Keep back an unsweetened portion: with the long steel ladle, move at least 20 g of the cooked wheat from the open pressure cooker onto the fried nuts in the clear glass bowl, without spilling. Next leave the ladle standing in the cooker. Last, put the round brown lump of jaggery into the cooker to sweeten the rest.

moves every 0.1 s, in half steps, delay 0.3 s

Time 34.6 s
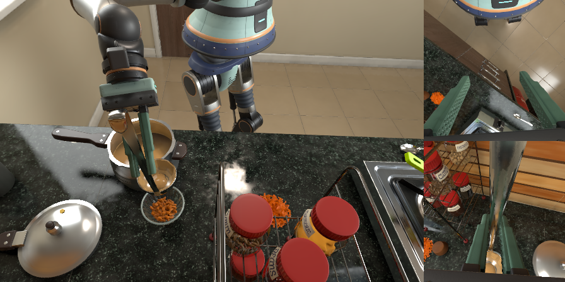C549 R475589300521564426402513484014e431558408 L564558445500600501571500570080e608510500

R472544500512518471500
R472542502510518470500
R470540502510518469500
R464534504510518469500
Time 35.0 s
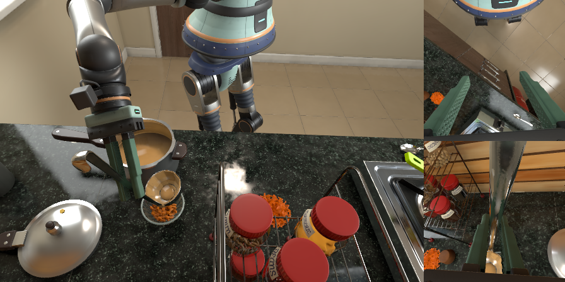C549 R469600298526566429407536499014e431558408 L564558446500600501571500570080e608510500

R460530504508518470500
R460528504506518470500
R464524504506516472500
R472518504505512480500
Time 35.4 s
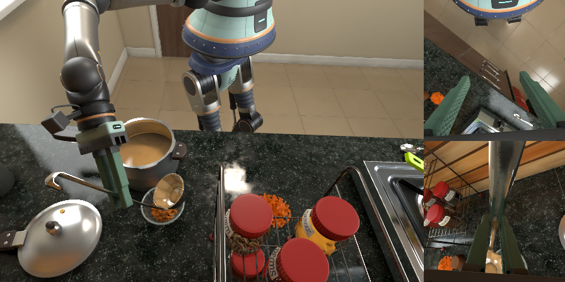C549 R462607299531564430417554512014e429559411 L564558446500600501571500570080e608510500

R482512503503508486500
hold
hold
R500500502
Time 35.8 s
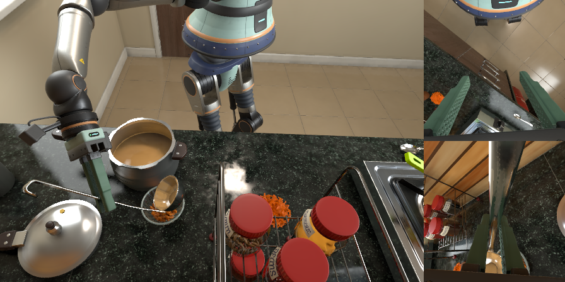C549 R455612300534560428430567523014e428560412 L564558446500600501571500570080e608510500

hold
hold
hold
hold
